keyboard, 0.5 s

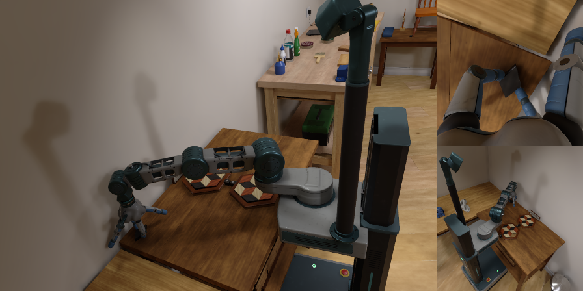R -479 947 896, 0 100 0, -60 0 80, 39, tips 0 -29 157, 123 0 139, 0 30 158, -123 0 139. Base. Camera 968, -9 54 84, 99 16 0

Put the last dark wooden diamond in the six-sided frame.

> d1 r6 x15 index -3 0 3 middle 0 -1 0 ring 7 0 6
